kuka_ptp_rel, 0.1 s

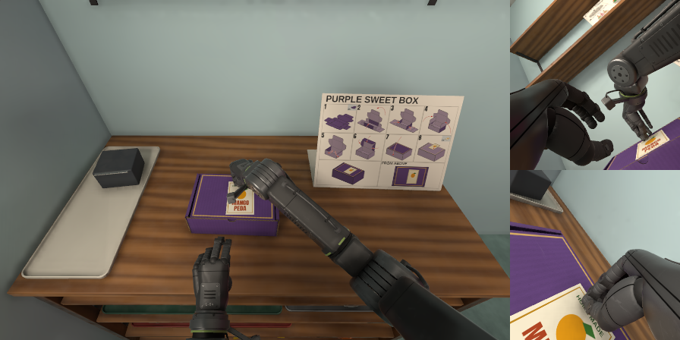R joints 38 8 -48 85 13 -57 25, 595 46 934, 23 12 -97, 86 44 25, 0, tips 12 35 101, 17 38 104, 5 38 103, -10 42 102, -23 44 92. L joints -24 21 -47 129 81 48 -89, 356 57 996, 88 -6 -47, -47 -5 -88, 22, tips 13 -22 104, 20 -56 105, 5 -57 106, -8 -34 55, -18 -33 50. Torso joints 797. Base. Camera 131 0 1468, 69 -1 -72, -1 -100 0

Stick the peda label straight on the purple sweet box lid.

R: PTP_REL {A1 0.06, A2 0.02, A3 0.04, A4 0.42, A5 0.02, A6 -0.44, A7 0.06}
R: SET_thumb({thumb_x -2.7, thumb_y -24.2, thumb_z 13.2})
R: SET_index({index_x 1.6, index_y 22.5, index_z 9.0})
R: SET_middle({middle_x -1.1, middle_y 14.9, middle_z 5.8})
R: SET_ring({ring_x 0.0, ring_y 5.8, ring_z 0.0})
R: SET_little({little_x -0.1, little_y 5.3, little_z 0.0})
L: GRIP(22.9)
